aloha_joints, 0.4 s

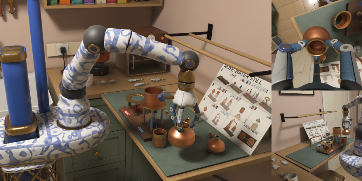R joints -98 -38 -122 87 -33 73 -67, 414 -346 158, 1 0 -100, 69 73 0, 52, tips 0 -35 146, 29 17 146, -29 16 147. Torso joints 541. Base. Camera -116 -1215 708, 33 86 -38, 94 -35 3
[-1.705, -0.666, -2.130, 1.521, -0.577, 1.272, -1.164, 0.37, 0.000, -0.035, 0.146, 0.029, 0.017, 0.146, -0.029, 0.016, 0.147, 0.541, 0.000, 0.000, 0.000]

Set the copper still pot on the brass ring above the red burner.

[-1.673, -0.486, -2.025, 1.521, -0.436, 1.406, -1.141, 0.26, 0.000, -0.019, 0.141, 0.008, 0.004, 0.138, -0.008, 0.005, 0.138, 0.541, 0.000, 0.000, 0.000]
